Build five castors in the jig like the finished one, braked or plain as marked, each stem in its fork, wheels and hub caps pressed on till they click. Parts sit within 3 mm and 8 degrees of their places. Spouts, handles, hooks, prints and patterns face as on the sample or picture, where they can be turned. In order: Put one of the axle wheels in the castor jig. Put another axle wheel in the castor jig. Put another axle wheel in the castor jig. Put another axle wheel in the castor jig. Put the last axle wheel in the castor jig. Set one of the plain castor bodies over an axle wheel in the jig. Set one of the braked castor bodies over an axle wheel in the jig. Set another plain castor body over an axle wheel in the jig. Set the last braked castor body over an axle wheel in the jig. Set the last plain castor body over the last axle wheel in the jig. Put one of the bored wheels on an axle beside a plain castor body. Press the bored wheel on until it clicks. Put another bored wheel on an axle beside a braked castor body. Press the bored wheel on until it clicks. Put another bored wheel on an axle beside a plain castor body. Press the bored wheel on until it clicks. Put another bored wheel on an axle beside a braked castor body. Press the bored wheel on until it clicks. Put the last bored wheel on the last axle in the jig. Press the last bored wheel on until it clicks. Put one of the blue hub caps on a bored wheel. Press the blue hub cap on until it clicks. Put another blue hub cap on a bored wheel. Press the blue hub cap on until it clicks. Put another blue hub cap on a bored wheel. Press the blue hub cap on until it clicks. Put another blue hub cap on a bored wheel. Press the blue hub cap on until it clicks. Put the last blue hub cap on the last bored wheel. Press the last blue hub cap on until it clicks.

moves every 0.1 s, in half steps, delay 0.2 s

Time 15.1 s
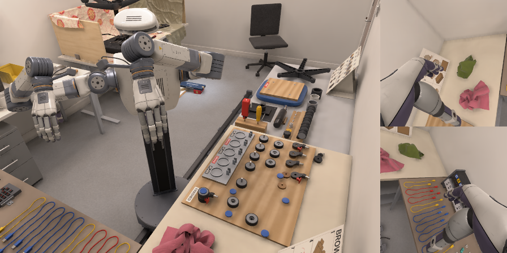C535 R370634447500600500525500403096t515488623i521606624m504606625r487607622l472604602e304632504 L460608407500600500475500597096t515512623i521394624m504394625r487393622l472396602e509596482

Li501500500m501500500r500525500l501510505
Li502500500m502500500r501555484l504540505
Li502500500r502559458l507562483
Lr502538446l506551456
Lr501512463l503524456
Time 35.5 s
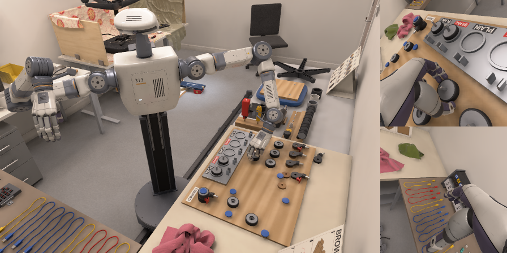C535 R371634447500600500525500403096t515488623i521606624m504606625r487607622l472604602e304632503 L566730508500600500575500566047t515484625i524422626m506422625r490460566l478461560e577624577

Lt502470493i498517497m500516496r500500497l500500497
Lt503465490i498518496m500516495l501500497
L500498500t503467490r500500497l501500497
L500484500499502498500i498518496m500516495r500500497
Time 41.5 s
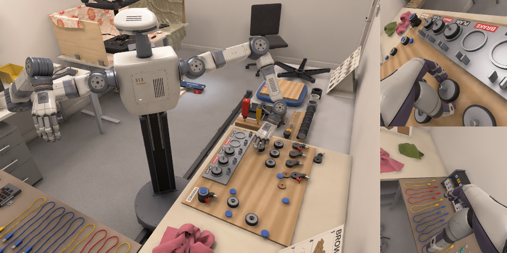C535 R371634447500600500525500403096t515488623i521606624m504606625r487607622l472604602e304632503 L577730525500600501575499566052t515487624i524420626m507419625r490460566l478461559e574620585

L499500498t500492499m500503499r500500501
Lt502477495i499509498m499508497r500500497l500500498
Lt503464489i499516496m499514495
L500492500i499517496m499515496l501500497
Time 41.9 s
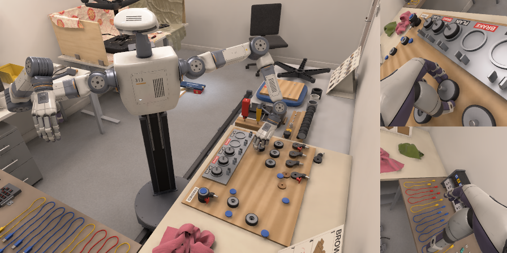C535 R370634447500600500525500403096t515488623i521606624m504606625r487607622l472604602e304632503 L577730525501600501575499566045t515483625i524423626m507423625r490460566l479461559e574620585

L500476500t503466489i498519496m500517496r500500497l501500497
L494454502500498500500t503467490
L487432505500494500500t503470491i498518497m500515496r500500497l500500498
L461434511500492500500t502473492i499515497m500513496r500500497l500500498e471452547
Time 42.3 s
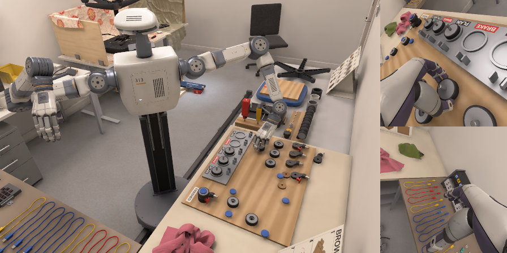C535 R371634447500600500525500403096t515488623i521606624m504606625r487607622l472604602e304632503 L577728525500600500575499566042t515480624i524423625m506423625r490460562l479461556e574619585

L429456521500490500500t502477494i499513498m500511497l500500498e468462555
L400482530499488503500t502480495i498511498m500509497r500499497l500499498e468476555
L391496533499486503500t502481496m500508498e470474546
L396506529500486500500t501483497i499510499l500499499e477480530
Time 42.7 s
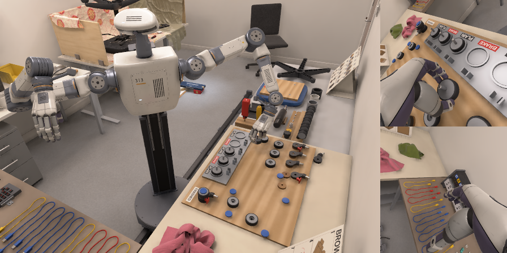C535 R370634447500600500525500403096t515488623i521606624m504606625r487607622l472604602e304632503 L570717527501600501572499569042t515481624i524423625m506423625r491460559l479461553e569610593

L407514525500488500500t501481496r499499499l500499499e486492518
L432520518501490502500t501479495i499511498m500509498e495504510
L464526512t502477495i499512498m500510498r499499499l500499499e504514500
L487524505500496500500t502475494i498513498m500511498r500498499
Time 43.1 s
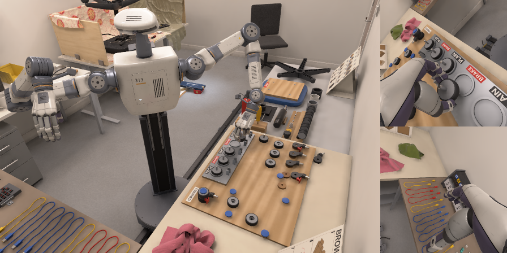C535 R370634447500600500525500403096t515488623i521606624m504606625r487607622l472604602e304632503 L550718533501600500565499576043t515481624i524423626m506423625r490459557l479459552e565607600

L498514501500498500500t502474493i498514497m500512497
hold
Lt502475494i499514498m500511497
hold
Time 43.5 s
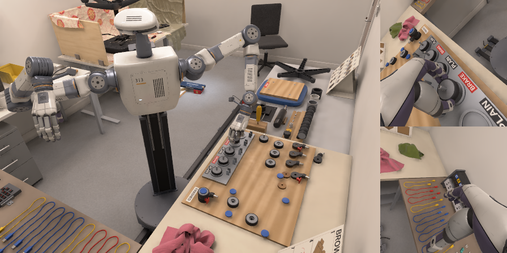C535 R371634447500600500525500403096t515488623i521606624m504606625r487607622l472604602e304632503 L545722534500600500563500578043t515481624i523423625m506423625r490457556l478458551e565609600

hold
L503508501499500498500t502476494i498513497
L503516501t502478495i498512498m500510498
L501522502499500498500
